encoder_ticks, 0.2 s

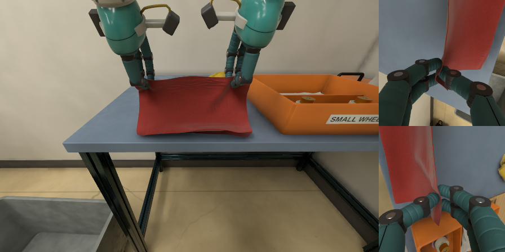R joints 95 53 -80 111 66 -77 83, 517 -101 126, 48 0 -88, 88 1 48, 0, tips 0 -12 144, 12 1 146, -12 2 147. L joints 128 44 -125 111 -102 45 -82, 513 99 117, 48 1 -88, -88 -1 -48, 0, tips 0 2 146, 12 -8 148, -12 -7 146. Torso joints 483. Base. Head 0 32. Camera 198 0 201, 85 0 -53, 0 -100 0
3127,2646,1133,3310,2798,1176,2989,0,0,-12,144,12,1,146,-12,2,147,3507,2550,630,3308,888,2557,1113,0,0,2,146,12,-8,148,-12,-7,146,483,0,0,2048,2047,2413

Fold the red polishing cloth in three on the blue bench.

3125,2644,1132,3307,2795,1178,2988,0,0,-2,139,12,-10,140,-12,-10,141,3504,2548,630,3304,886,2557,1112,0,0,-13,137,12,8,141,-12,4,141,483,0,0,2048,2049,2413
